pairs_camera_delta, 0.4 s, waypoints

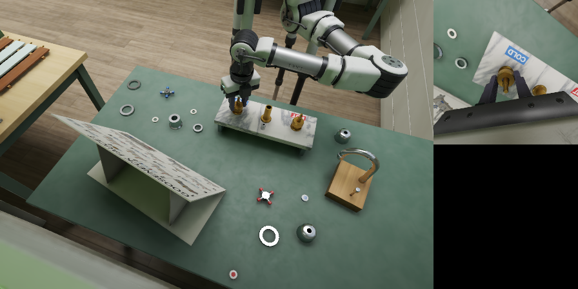R 71 -134 813, 0 54 84, 92 -33 21, 35. Base. Camera 719, 0 -54 -84

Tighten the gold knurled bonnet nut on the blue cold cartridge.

position x=+0 y=+0 z=+0 rotation rx=+0.0 ry=-0.2 rz=-0.4 grip=+13 | base forward=+0 left=+0 turn_left=+0.0
